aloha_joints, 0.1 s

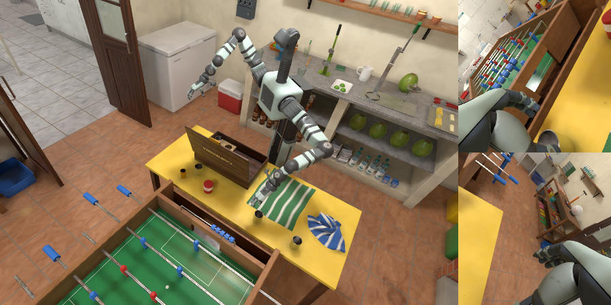R joints 156 28 16 116 28 -2 -18, 519 -246 319, 0 0 -100, 100 0 0, 81, tips 13 -10 103, 18 89 104, 3 90 105, -11 90 102. L joints 130 103 45 98 48 13 -82, 415 538 141, 1 -5 -100, -96 -28 1, 53, tips 13 -6 104, 20 -72 105, 5 -72 105, -8 -34 55. Torso joints 808. Base. Camera 933 1158 1281, -32 -63 -71, -92 37 8
[2.277, 1.789, 0.777, 1.703, 0.839, 0.228, -1.434, 0.66, 0.013, -0.006, 0.104, 0.020, -0.072, 0.105, 0.005, -0.072, 0.105, -0.008, -0.034, 0.055, 2.715, 0.494, 0.282, 2.031, 0.480, -0.029, -0.322, 1.00, 0.013, -0.010, 0.103, 0.018, 0.089, 0.104, 0.003, 0.090, 0.105, -0.011, 0.090, 0.102, 0.808, 0.000, 0.000, 0.000]

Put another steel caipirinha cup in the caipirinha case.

[2.259, 1.726, 0.660, 1.634, 0.708, 0.279, -1.365, 0.67, 0.013, -0.006, 0.104, 0.020, -0.072, 0.105, 0.005, -0.073, 0.105, -0.008, -0.034, 0.055, 2.714, 0.495, 0.282, 2.030, 0.480, -0.030, -0.323, 1.00, 0.013, -0.010, 0.103, 0.018, 0.089, 0.104, 0.003, 0.090, 0.105, -0.011, 0.090, 0.102, 0.808, 0.000, 0.000, 0.000]
